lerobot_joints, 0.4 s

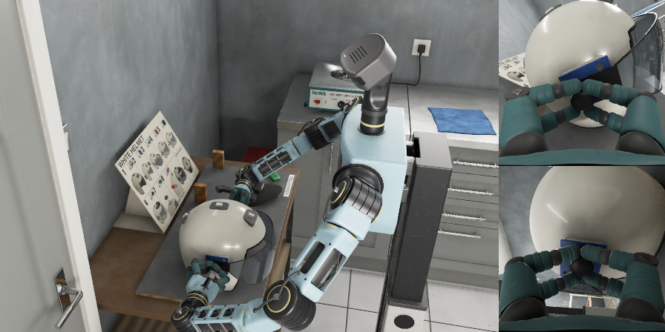R joints 37 44 -69 66 -16 71 -132, 448 -109 140, -1 100 1, 14 1 -99, 0, tips 19 -9 109, 19 7 109, -19 10 109, -19 -9 109. L joints 30 45 -57 64 -24 77 124, 448 152 141, 0 -100 -1, -90 1 -44, 0, tips 19 7 109, 19 -8 109, -19 -9 109, -19 10 109. Torso joints 827. Base. Camera 99 1280 1189, 18 -84 -52, -98 -21 1
{"right_j1.pos": 36.6, "right_j2.pos": 44.0, "right_j3.pos": -69.5, "right_j4.pos": 66.4, "right_j5.pos": -15.7, "right_j6.pos": 70.9, "right_j7.pos": -131.7, "right_grip.pos": 0, "right_thumb_x.pos": 18.6, "right_thumb_y.pos": -8.8, "right_thumb_z.pos": 108.9, "right_index_x.pos": 18.6, "right_index_y.pos": 6.9, "right_index_z.pos": 108.8, "right_middle_x.pos": -18.6, "right_middle_y.pos": 9.6, "right_middle_z.pos": 109.2, "right_ring_x.pos": -18.6, "right_ring_y.pos": -8.7, "right_ring_z.pos": 108.6, "left_j1.pos": 30.0, "left_j2.pos": 45.3, "left_j3.pos": -56.7, "left_j4.pos": 64.3, "left_j5.pos": -23.9, "left_j6.pos": 77.0, "left_j7.pos": 124.4, "left_grip.pos": 0, "left_thumb_x.pos": 18.6, "left_thumb_y.pos": 7.1, "left_thumb_z.pos": 108.8, "left_index_x.pos": 18.6, "left_index_y.pos": -7.7, "left_index_z.pos": 109.4, "left_middle_x.pos": -18.6, "left_middle_y.pos": -9.2, "left_middle_z.pos": 109.0, "left_ring_x.pos": -18.6, "left_ring_y.pos": 10.1, "left_ring_z.pos": 109.3, "t1.pos": 827.4, "forward.pos": 0.0, "left.pos": 0.0, "turn_left.pos": 0.0}

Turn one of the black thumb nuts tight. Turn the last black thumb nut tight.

{"right_j1.pos": 42.4, "right_j2.pos": 45.4, "right_j3.pos": -80.2, "right_j4.pos": 66.6, "right_j5.pos": -7.1, "right_j6.pos": 69.9, "right_j7.pos": -75.8, "right_grip.pos": 0, "right_thumb_x.pos": 18.6, "right_thumb_y.pos": -1.5, "right_thumb_z.pos": 104.4, "right_index_x.pos": 18.6, "right_index_y.pos": -0.7, "right_index_z.pos": 102.2, "right_middle_x.pos": -18.6, "right_middle_y.pos": -0.9, "right_middle_z.pos": 102.2, "right_ring_x.pos": -18.6, "right_ring_y.pos": -0.1, "right_ring_z.pos": 103.1, "left_j1.pos": 25.0, "left_j2.pos": 41.9, "left_j3.pos": -46.2, "left_j4.pos": 63.5, "left_j5.pos": -31.8, "left_j6.pos": 79.6, "left_j7.pos": 67.8, "left_grip.pos": 0, "left_thumb_x.pos": 18.6, "left_thumb_y.pos": 1.8, "left_thumb_z.pos": 104.5, "left_index_x.pos": 18.6, "left_index_y.pos": 1.2, "left_index_z.pos": 102.1, "left_middle_x.pos": -18.6, "left_middle_y.pos": 0.5, "left_middle_z.pos": 102.0, "left_ring_x.pos": -18.6, "left_ring_y.pos": -0.7, "left_ring_z.pos": 102.0, "t1.pos": 827.9, "forward.pos": 0.0, "left.pos": 0.0, "turn_left.pos": 0.0}
